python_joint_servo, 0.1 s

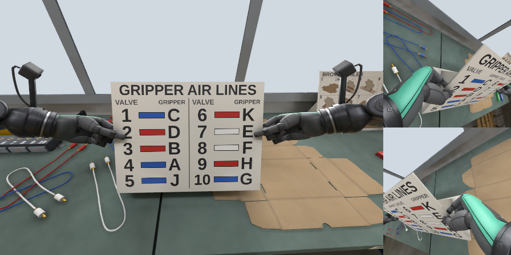R joints 91 89 -74 117 129 -49 57, 478 -199 198, -17 93 -33, 87 -2 -49, 0, tips 15 44 123, 16 56 125, 6 45 62, -10 43 56, -22 41 51. L joints 81 83 -64 116 126 -49 60, 486 169 193, -21 -93 -31, -86 3 51, 0, tips 15 -40 124, 17 -51 125, 6 -45 62, -10 -42 56, -22 -42 51. Torso joints 168. Base. Camera 193 -4 426, 81 -4 -58, -4 -100 1
right.servo_j([1.587, 1.547, -1.288, 2.041, 2.249, -0.861, 0.992])
right.gripper.move(0.000)
right.move_thumb(0.015, 0.044, 0.123)
right.move_index(0.016, 0.056, 0.125)
right.move_middle(0.006, 0.045, 0.062)
right.move_ring(-0.010, 0.043, 0.056)
right.move_little(-0.022, 0.041, 0.051)
left.servo_j([1.411, 1.443, -1.116, 2.020, 2.194, -0.861, 1.046])
left.gripper.move(0.000)
left.move_thumb(0.015, -0.040, 0.124)
left.move_index(0.017, -0.051, 0.125)
left.move_middle(0.006, -0.045, 0.062)
left.move_ring(-0.010, -0.042, 0.056)
left.move_little(-0.022, -0.042, 0.051)
torso.move(0.168)
base.move(0.000, 0.000, 0.000)

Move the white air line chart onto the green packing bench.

right.servo_j([1.588, 1.547, -1.287, 2.042, 2.247, -0.862, 0.994])
right.move_thumb(0.018, 0.070, 0.109)
right.move_index(0.022, 0.029, 0.111)
right.move_ring(-0.011, 0.043, 0.056)
right.move_little(-0.021, 0.041, 0.051)
left.servo_j([1.410, 1.446, -1.115, 2.017, 2.202, -0.863, 1.037])
left.gripper.move(0.001)
left.move_thumb(0.019, -0.069, 0.109)
left.move_index(0.023, -0.021, 0.109)
left.move_ring(-0.011, -0.042, 0.057)
left.move_little(-0.022, -0.042, 0.050)
base.move(0.000, -0.041, -0.001)
